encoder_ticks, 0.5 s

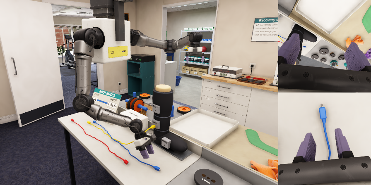R joints 5 19 -30 79 2 -50 37, 464 -227 879, 48 -3 -87, -6 -100 0, 42. L joints 62 61 -52 105 80 -100 142, 509 371 1334, 8 -5 -100, 97 24 7, 94. Torso joints 723. Base. Camera 890 -985 1517, -52 80 -30, 84 54 0
2105,2263,1703,2945,2069,1481,2466,42,2755,2742,1455,3243,2955,906,3664,94,723,0,0,2048

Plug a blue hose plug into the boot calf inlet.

2156,2236,1701,2839,2075,1536,2455,32,2755,2742,1455,3242,2955,906,3664,94,723,0,0,2048
